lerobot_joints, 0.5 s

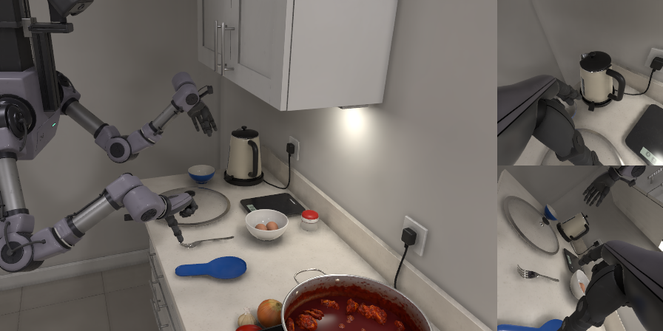R joints 10 35 117 75 -69 -54, 523 -258 162, 44 22 -87, 28 88 37, 71, tips 15 -12 123, 26 104 124, 5 43 74, -11 40 66, -27 38 60. L joints 48 -22 88 -49 -111 77, 608 191 296, 35 -21 -91, -13 -98 17, 96, tips 15 12 123, 26 -105 124, 5 -106 125, -16 -106 122, -40 -102 103. Torso joints 543. Base. Camera 565 -1403 830, 11 91 -39, 99 -11 3
{"right_j1.pos": 10.2, "right_j2.pos": 35.2, "right_j3.pos": 117.4, "right_j4.pos": 75.0, "right_j5.pos": -68.7, "right_j6.pos": -53.8, "right_grip.pos": 74, "right_thumb_x.pos": 15.0, "right_thumb_y.pos": -12.2, "right_thumb_z.pos": 123.0, "right_index_x.pos": 25.8, "right_index_y.pos": 104.5, "right_index_z.pos": 124.4, "right_middle_x.pos": 5.0, "right_middle_y.pos": 43.5, "right_middle_z.pos": 74.1, "right_ring_x.pos": -11.3, "right_ring_y.pos": 40.2, "right_ring_z.pos": 66.3, "right_little_x.pos": -27.0, "right_little_y.pos": 37.5, "right_little_z.pos": 59.8, "left_j1.pos": 48.0, "left_j2.pos": -22.5, "left_j3.pos": 87.5, "left_j4.pos": -48.7, "left_j5.pos": -110.7, "left_j6.pos": 77.0, "left_grip.pos": 100, "left_thumb_x.pos": 15.0, "left_thumb_y.pos": 12.0, "left_thumb_z.pos": 123.1, "left_index_x.pos": 25.9, "left_index_y.pos": -105.4, "left_index_z.pos": 124.4, "left_middle_x.pos": 5.0, "left_middle_y.pos": -106.2, "left_middle_z.pos": 125.3, "left_ring_x.pos": -16.1, "left_ring_y.pos": -106.4, "left_ring_z.pos": 121.7, "left_little_x.pos": -39.7, "left_little_y.pos": -102.0, "left_little_z.pos": 103.2, "t1.pos": 543.0, "forward.pos": 0.0, "left.pos": 0.0, "turn_left.pos": 0.0}

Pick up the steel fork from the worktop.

{"right_j1.pos": 11.2, "right_j2.pos": 34.2, "right_j3.pos": 117.4, "right_j4.pos": 76.8, "right_j5.pos": -70.8, "right_j6.pos": -54.7, "right_grip.pos": 74, "right_thumb_x.pos": 15.0, "right_thumb_y.pos": -11.9, "right_thumb_z.pos": 123.1, "right_index_x.pos": 25.9, "right_index_y.pos": 104.4, "right_index_z.pos": 124.4, "right_middle_x.pos": 5.0, "right_middle_y.pos": 43.0, "right_middle_z.pos": 74.6, "right_ring_x.pos": -11.2, "right_ring_y.pos": 40.1, "right_ring_z.pos": 66.5, "right_little_x.pos": -26.7, "right_little_y.pos": 37.6, "right_little_z.pos": 59.7, "left_j1.pos": 48.0, "left_j2.pos": -22.4, "left_j3.pos": 87.6, "left_j4.pos": -48.7, "left_j5.pos": -110.8, "left_j6.pos": 77.0, "left_grip.pos": 100, "left_thumb_x.pos": 15.0, "left_thumb_y.pos": 11.9, "left_thumb_z.pos": 123.1, "left_index_x.pos": 25.9, "left_index_y.pos": -105.4, "left_index_z.pos": 124.4, "left_middle_x.pos": 5.0, "left_middle_y.pos": -106.2, "left_middle_z.pos": 125.3, "left_ring_x.pos": -16.1, "left_ring_y.pos": -106.4, "left_ring_z.pos": 121.6, "left_little_x.pos": -39.7, "left_little_y.pos": -102.0, "left_little_z.pos": 103.2, "t1.pos": 543.0, "forward.pos": 0.1, "left.pos": -0.1, "turn_left.pos": 0.0}
